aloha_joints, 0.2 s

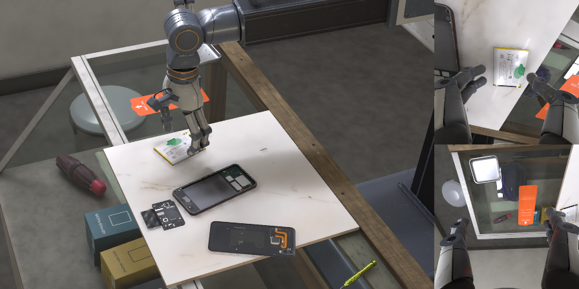R joints 3 98 176 0 -98 -93, 641 -197 184, 0 0 -100, 0 100 0, 126, tips 0 -75 146, 12 74 147, -12 74 147. L joints -9 85 260 0 -85 118, 723 66 45, 1 0 -100, 32 -95 0, 68, tips 0 43 144, 12 -42 145, -12 -42 144. Torso joints 637. Camera 1131 1116 971, -32 -70 -64, -92 39 4
[-0.156, 1.488, 0.260, -0.006, -1.478, 2.053, 0.54, 0.000, 0.043, 0.144, 0.012, -0.042, 0.145, -0.012, -0.042, 0.144, 0.045, 1.710, 0.176, 0.000, -1.711, -1.615, 1.00, 0.000, -0.075, 0.146, 0.012, 0.074, 0.147, -0.012, 0.074, 0.147, 0.637]

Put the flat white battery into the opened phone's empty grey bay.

[-0.159, 1.483, 0.261, -0.006, -1.474, 2.048, 0.54, 0.000, 0.043, 0.144, 0.012, -0.042, 0.145, -0.012, -0.042, 0.144, 0.045, 1.710, 0.176, 0.000, -1.711, -1.615, 1.00, 0.000, -0.075, 0.146, 0.012, 0.074, 0.147, -0.012, 0.074, 0.147, 0.637]
